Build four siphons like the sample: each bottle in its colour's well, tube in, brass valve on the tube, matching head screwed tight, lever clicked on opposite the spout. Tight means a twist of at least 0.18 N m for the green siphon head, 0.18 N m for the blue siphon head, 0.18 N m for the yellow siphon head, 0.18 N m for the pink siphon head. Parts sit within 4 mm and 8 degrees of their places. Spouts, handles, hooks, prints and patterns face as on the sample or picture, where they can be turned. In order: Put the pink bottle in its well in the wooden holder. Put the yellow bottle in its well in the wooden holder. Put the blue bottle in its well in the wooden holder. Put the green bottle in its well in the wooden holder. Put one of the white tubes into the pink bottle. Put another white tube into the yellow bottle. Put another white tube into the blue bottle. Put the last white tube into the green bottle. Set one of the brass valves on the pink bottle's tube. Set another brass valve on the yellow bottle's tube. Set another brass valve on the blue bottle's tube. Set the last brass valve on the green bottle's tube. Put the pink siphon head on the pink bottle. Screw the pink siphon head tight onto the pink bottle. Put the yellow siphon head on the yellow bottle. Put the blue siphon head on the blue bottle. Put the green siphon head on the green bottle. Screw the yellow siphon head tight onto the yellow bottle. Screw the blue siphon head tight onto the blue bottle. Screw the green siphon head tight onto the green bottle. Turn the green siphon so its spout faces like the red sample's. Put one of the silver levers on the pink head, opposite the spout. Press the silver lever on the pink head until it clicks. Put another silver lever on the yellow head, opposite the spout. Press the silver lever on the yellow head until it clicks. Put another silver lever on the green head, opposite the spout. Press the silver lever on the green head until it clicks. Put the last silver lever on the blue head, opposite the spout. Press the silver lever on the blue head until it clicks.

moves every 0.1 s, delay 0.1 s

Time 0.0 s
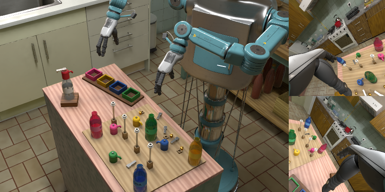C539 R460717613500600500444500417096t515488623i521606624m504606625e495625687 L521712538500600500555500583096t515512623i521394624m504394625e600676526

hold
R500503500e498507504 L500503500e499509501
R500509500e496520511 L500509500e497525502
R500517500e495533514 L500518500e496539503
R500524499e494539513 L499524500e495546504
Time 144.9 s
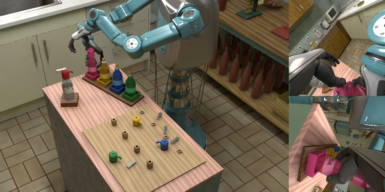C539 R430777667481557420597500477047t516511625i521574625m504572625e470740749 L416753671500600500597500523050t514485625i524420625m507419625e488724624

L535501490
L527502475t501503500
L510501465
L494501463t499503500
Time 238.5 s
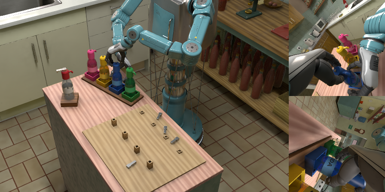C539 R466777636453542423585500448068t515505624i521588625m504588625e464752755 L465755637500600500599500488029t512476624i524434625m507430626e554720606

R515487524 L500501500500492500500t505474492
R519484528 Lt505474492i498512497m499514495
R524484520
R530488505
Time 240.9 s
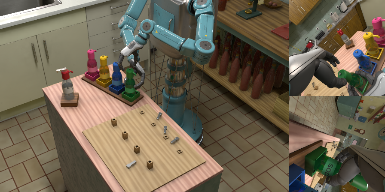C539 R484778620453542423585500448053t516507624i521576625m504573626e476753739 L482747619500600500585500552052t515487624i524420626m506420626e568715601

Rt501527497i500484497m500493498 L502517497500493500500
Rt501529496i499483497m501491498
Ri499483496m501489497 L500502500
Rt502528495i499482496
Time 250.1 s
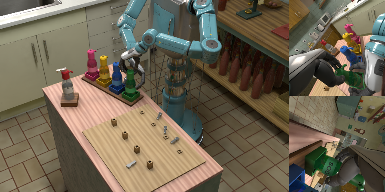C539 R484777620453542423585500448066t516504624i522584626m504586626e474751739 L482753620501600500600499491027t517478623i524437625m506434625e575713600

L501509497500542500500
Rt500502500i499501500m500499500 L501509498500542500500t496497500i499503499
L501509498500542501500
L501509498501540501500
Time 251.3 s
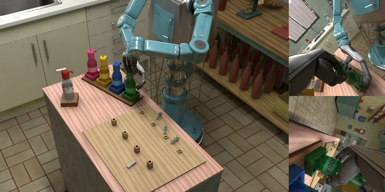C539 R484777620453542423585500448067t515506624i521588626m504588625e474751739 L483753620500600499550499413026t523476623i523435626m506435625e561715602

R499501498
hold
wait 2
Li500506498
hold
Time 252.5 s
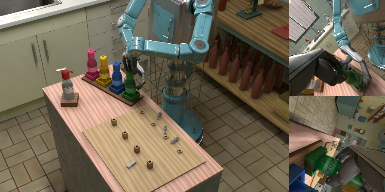C539 R484777620453542423585500448067t515506624i521588626m504588625e474751739 L483753620500600499549499413027t524476623i524435626m506434625e561715602

Lt498504501i500497500m500498500
L499506498t497508501i500492500m500492500
L499495499t493514502i500483500m500485500
L496480502t493506501i500492500m500495500
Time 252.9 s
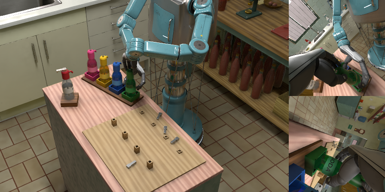C539 R484778620453542423585500448067t515506624i521588626m504588625e474751739 L483755620501600500549500413035t523480623i524430626m506430625e561715602

L487474510t495503501i500497500m500498500
L477478519t497498500
L469487526500499500500t499497500i500501500e470493508
L464494530t499497500e466494511
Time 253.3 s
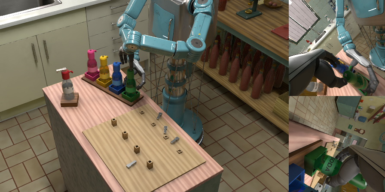C539 R484777620453542423585500448067t515506624i521588626m504588625e474751739 L478746624500600500549500413050t516487625i524422626m506423625e555712603

L462498532
L462501532
L462503532
L463505531
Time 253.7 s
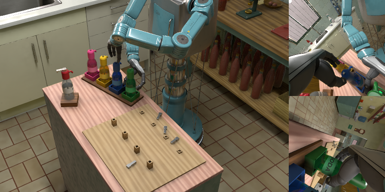C539 R484778620453542423585500448067t515506624i521588626m504588625e474751739 L462744637501600500549500413047t515484625i524422626m506423625e540711609

L467512528499500501500
L472519524t500497500i500503500m500503500
L483523515t500495500i500506500m500505500
L493522506t500495500m500505500
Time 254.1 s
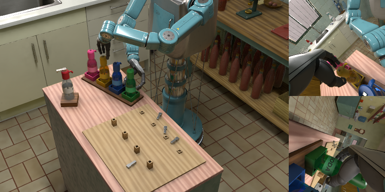C539 R484778620453542423585500448067t515506624i521588626m504588625e474751739 L448749650500600499549499413046t515484625i524423626m506423625e526712620

L499514501t500495500i500506500m500505500
L500505500t500501500i500506500m500505500
Li500506500m500505500
Li500506500m500505500
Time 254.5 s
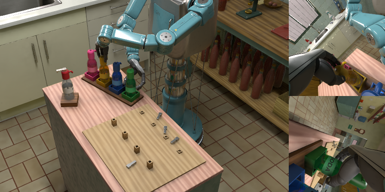C539 R484778620453542423585500448067t515506624i521588626m504588625e474751739 L446755651500600499549499413034t516479625i524430626m506430625e525715622

Li500506500m500505500
Li500507500m500506500
Lt500496499i500502499m500501499
L500500500500501500500t500490499i499502499m500501499
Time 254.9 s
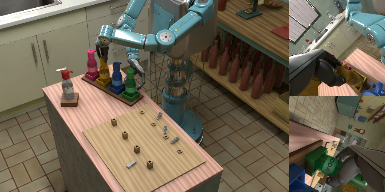C539 R484778620453542423585500448067t515506624i521588626m504588625e474751739 L446755651500600499549499413032t515483625i524437626m506436626e525715622

L500501500500506500500t500485497i499503498m500502498
L500500500501511500500t501488498m500504498
L500500500500509500500t501489498i499507498m500506498
hold
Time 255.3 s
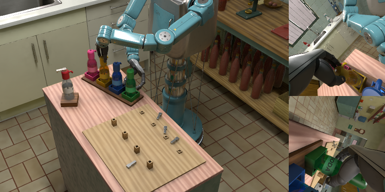C539 R484778620453542423585500448067t515506624i521588626m504588625e474751739 L446755651500600499544500410030t515480624i524436626m506434625e523714623

hold
hold
hold
L500500500500501500500t500494499i500503499m500503499
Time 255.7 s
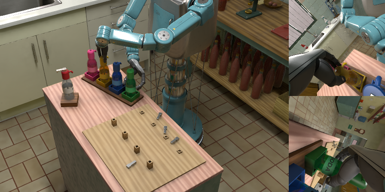C539 R484778620453542423585500448067t515506624i521588626m504588625e474751739 L446755651500600499539500408030t516480624i524436626m507435625e523714624

L500500500500502500500t500499500i500499500m500500501
L500500500500500500500t500501500m500499500
Lt500501500i500498500m500498500
L500500500500499500500t500502500i500498500m500498499
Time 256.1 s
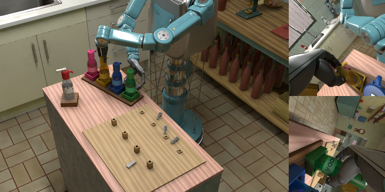C539 R484778620453542423585500448067t515506624i521588626m504588625e474751739 L446755651500600499539500408033t516482624i524435626m507434626e522714624

L500498500t500503500i500497500m500497500
L501487499500499500500t500507500i500488500m500489500e502491495
L504475497500498500500t500501500i500494500m500495500
L514474489500497500500t500503500i500493500m500494500
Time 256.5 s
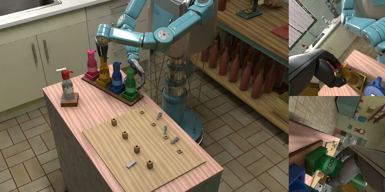C539 R484778620453542423585500448067t515506624i521588626m504588625e474751739 L446752651499600499540500408045t515486624i524427626m507426626e523712623

L523480481500496500500t500499500
L526489479500496500500t500498500
L524498481501497500500
L525509480501496499500
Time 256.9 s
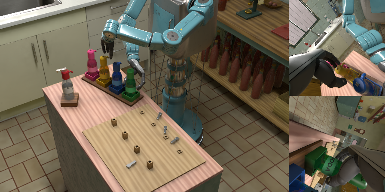C539 R484778620453542423585500448067t515506624i521588626m504588625e474751739 L454744644499600499544499410048t515486624i524423626m507423626e531710615

L525518480500496499500t500496500i500504500m500503500
L518524485500497500500t500494500i500506500m500506500
L508526493500498500500i500506500
L502517499t500495500i500506500m500506500
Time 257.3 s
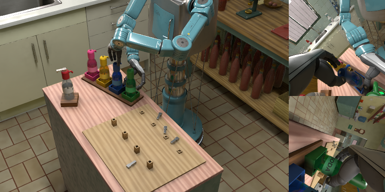C539 R484778620453542423585500448067t515506624i521588626m504588625e474751739 L464751637499600500549500413041t516482625i524426626m507426626e542715609

Lt500501500i500506500m500506500
L500500500i500506500m500506500
Li500507500m500501500e501496499
Li500507500
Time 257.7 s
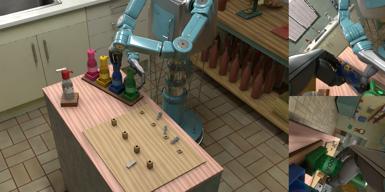C539 R484778620453542423585500448067t515506624i521588626m504588625e474751739 L464755636500600499550500413033t515482625i524434626m507433626e543717609

Lt500497499i499502499m500502499
Lt500492499i499502499m499505499
Lt501488498i499503498m499506498
L500500500500506500500
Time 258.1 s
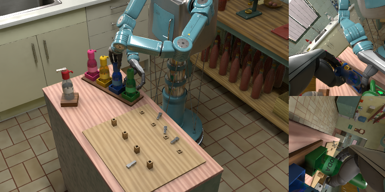C539 R484778620453542423585500448067t515506624i521588626m504588625e474751739 L464755636500600499550500413031t515481624i524436626m506434625e544716609

L500500500500511500500t500491499m500504499
L500500500500509500500t500492499
hold
L500500500
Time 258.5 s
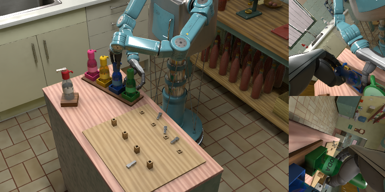C539 R484778620453542423585500448067t515506624i521588626m504588625e474751739 L464755636499600500540500408030t515480624i524436625m506435625e541716610

hold
Lt500494499i500503499m500503499
L500500500500501500500t500498500i500501500m500501500
Lt500501500i500499500m500499500
Lt500501500i500499500
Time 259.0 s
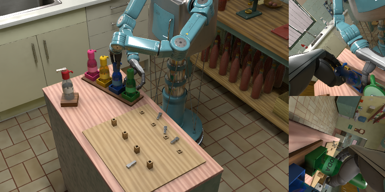C539 R484778620453542423585500448067t515506624i521588626m504588625e474751739 L464755636500600499539500408031t516481624i524436625m506434626e541716610

L500500500500499500500t500502500i500498500m500498500
Lt500502500i500497500m500497500
L500498500500499500500t500505500i500493500m500493500
L501487499500498500500t500508500i500486500m500487500
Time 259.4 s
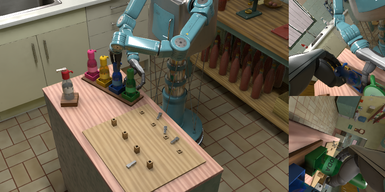C539 R484778620453542423585500448067t515506624i521588626m504588625e474751739 L464755636500600499540500408036t516483624i524433625m506431626e541716610

L504476496500497500500t500501500i500495500m500496500
L514474488500495500500t500501500i500496500m500497500
L523479481500493500500t500498500
L526489479500493500500t500497500
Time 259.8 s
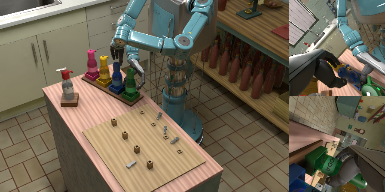C539 R484778620453542423585500448067t515506624i521588626m504588625e474751739 L468746633499600499545499411048t516487624i524424626m506424626e544713608

L524499480501494500500
L524510479501494499500
L525517478500493499500t499497500i499504500m500504500e533503492
L518524485500494500500t499495500i499506500m500506500e526505495
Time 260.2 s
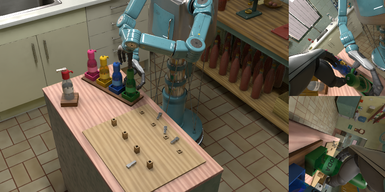C539 R484778620453542423585500448067t515506624i521588626m504588625e474751739 L479747624500600500554500416046t516485625i524423626m506423626e557713603

L509525493500496500500t500495500m500506500
L502517498t500495500i500506500m500506500
Lt500495500i500506500m500506500
L500501500t500495500i500506500m500506500
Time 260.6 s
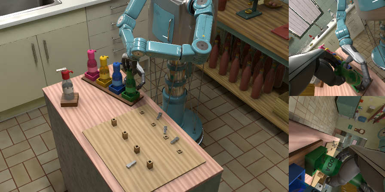C539 R484778620453542423585500448067t515506624i521588626m504588625e474751739 L483755621500600500558500419034t515479625i524431626m506431626e564715602

Lt500501500i500501500m500506500
Lt500496499i500502499m500502499
Lt501491498i500504499m500502498
Lt501487498i500505499m500503498
L500500500500501500500t501489498
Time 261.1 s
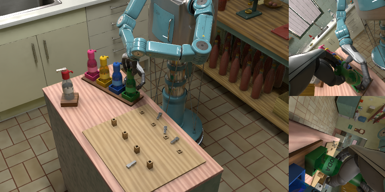C539 R484778620453542423585500448067t515506624i521588626m504588625e474751739 L483755621500600499558500419031t515479624i524432626m507433626e564715602

L500500500500511500500m500505498
L500500501500523500500i499506498
L500500501500528500500t500490498
L500500500500527500500
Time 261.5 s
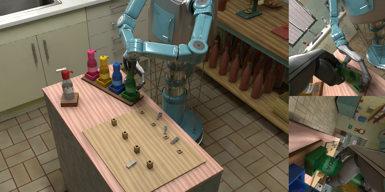C539 R484778620453542423585500448067t515506624i521588626m504588625e474751739 L483755621500600500539500408030t516478624i524433625m507434625e560715602

L500500500500517500500
hold
hold
R507494512 L500500500500501500500t500492499i499504499m500503499
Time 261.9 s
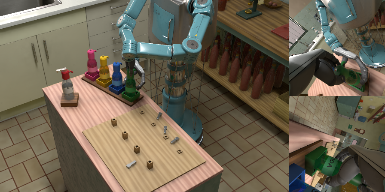C539 R484778620453542423585500448067t515506624i521588626m504588625e474751739 L483755621499600500519500402030t515478624i524433625m507434625e553715604

R514487524 L500500500t500497500i500501500m500501500
R517481535501503498500 Lt500501500i500499500m500499500
R514478541502506495500 L501500500500499500500t500501500i500499500m500499500
R501478545503509492500 Lt500502500i500498500m500498500
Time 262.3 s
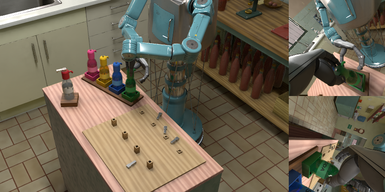C539 R490772631452544424584498446067t515506624i521588626m504588625e476757747 L483755621499600500519500402033t515480625i524431625m507433625e553715604

R487479546504510490500 L500498500500499500500t500495500i499500500
R476481544504511489500 L499488500500497500500t500496500
R470482541504512489500 L501476499500495500500t500493499i500503500m500502499
R467484540504512489500 L506471495500492500500t500491498i500506499m499506498
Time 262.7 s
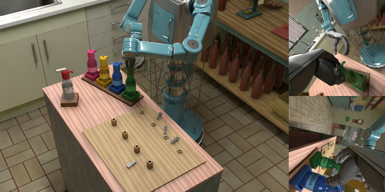C539 R485764648449554433576491436067t515506624i521588626m504588625e477762761 L483753621499600500521500402033t515478625i524430626m507431626e554715604

R466484540504511489500e490497528 L512473489500489500500i500505499
R466484540505511489500e490495527 L519486481500486500500t500494499m500505499
R466484540505512489500e487493525 L525502474500485500500t501495499m500503499
R466485540504512489500e485491526 L529517471500484500500i499503499e542500494
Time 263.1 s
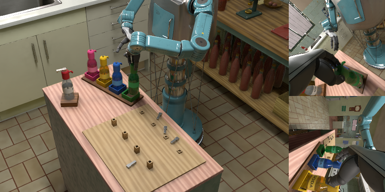C539 R471757666449566445562484423067t515506624i521588626m504588625e472761773 L488743616499600499536500407030t515477624i524431625m506432625e561711601

R465485539504511489500e485489526 L529525472500483500500t501496499
R465484540505511489500 L529529472500483500500m500502500
R465484540505512489500 L529530472500483499500t500493499m500503500
R465484539504512489500 L528530472500483500500t500490498i500504499m500504499
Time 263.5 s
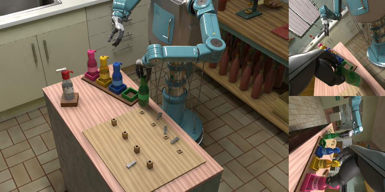C539 R455750687453578459543480412067t515506624i521588626m504588625e466756784 L501755602500600499561500420031t515478624i524432625m506433625e579711600

R465484539504511489500 L528530473500483500500i500505499
R465485539505511489500 L529539473500482498500m500505499
R464485538505511490500e491482523 L528547473500482498500t502489499
R464485537505512490500 L526554477500483497500
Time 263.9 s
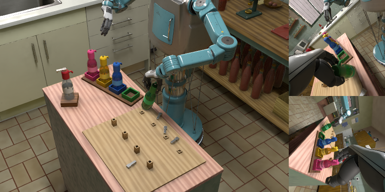C539 R441744705461587472525480405067t515506624i521588626m504588625e460747796 L512763591497600500579502439032t512481624i525433624m506435623e593710601

R464486537505512489500 L523561482500484496500t503487499i498505500m500502501
R511507481499495504500 L495500501500503499500
R526513465
Lt501486498i499510498m500505498
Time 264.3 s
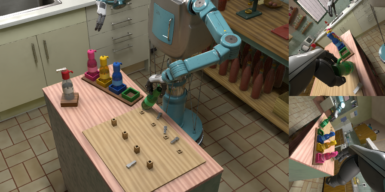C539 R438743708464589474521481404067t515506624i521588626m504587625e458743801 L514764587494600502584506446033t515479624i524429626m506433626e598709602

Lt500490499i499508499m500508497
R500500501499500500500
R500501498 L499503500
L500504499
